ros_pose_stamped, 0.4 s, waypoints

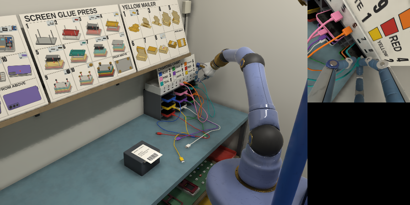R 629 -461 188, 69 -2 -72, 30 -90 31, 10, tips 0 -15 146, 8 4 141, -12 10 145. Base. Camera -130 816 759, 59 -67 -45, -75 -66 0
pose: {position: {x: 0.6287, y: -0.4610, z: 0.1884}, orientation: {x: 0.906, y: 0.201, z: 0.362, w: 0.089}}
gripper: {position: 0.0098}
thumb: {thumb_x: 0.0000, thumb_y: -0.0148, thumb_z: 0.1457}
index: {index_x: 0.0076, index_y: 0.0043, index_z: 0.1415}
middle: {middle_x: -0.0115, middle_y: 0.0099, middle_z: 0.1455}
base: {forward: 0.0000, left: 0.0000, turn_left: 0.000}

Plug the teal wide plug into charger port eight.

pose: {position: {x: 0.6316, y: -0.4613, z: 0.1882}, orientation: {x: 0.905, y: 0.201, z: 0.364, w: 0.092}}
gripper: {position: 0.0000}
thumb: {thumb_x: 0.0000, thumb_y: -0.0129, thumb_z: 0.1449}
index: {index_x: 0.0127, index_y: 0.0074, index_z: 0.1446}
middle: {middle_x: -0.0117, middle_y: 0.0038, middle_z: 0.1446}
